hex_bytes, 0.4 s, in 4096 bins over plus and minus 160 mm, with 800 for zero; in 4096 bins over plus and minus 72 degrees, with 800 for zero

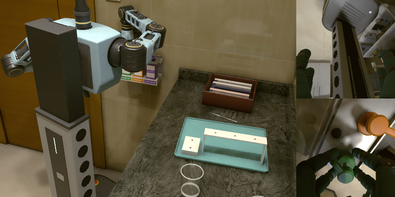R -104 696 1677, 0 100 0, 18 0 -98, 19, tips 19 -17 131, 19 18 131, -19 16 131, -19 -18 131. L -370 860 1489, 7 82 -56, 99 -13 -7, 112, tips 19 66 131, 19 -66 131, -19 -66 131, -19 66 131. Base. Camera 1644, 1 51 86, 100 -1 0

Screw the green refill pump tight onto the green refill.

8018067F87FD80196BE7C80082F7F48007BE7ED8007D27EF80084B7EE800800800800800800000800800800800800800800800800800800800800800800
